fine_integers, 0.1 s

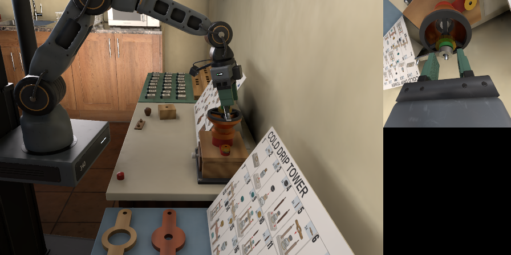R 595 80 233, 24 -6 -97, 23 97 -1, 41. Base. Camera 574 -840 547, -9 91 -41, 99 11 3
59547,7970,23334,3391,28722,-534,4053,0,0,0

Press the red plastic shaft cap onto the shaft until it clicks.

59548,7976,23322,3388,28725,-542,4044,0,1,-2
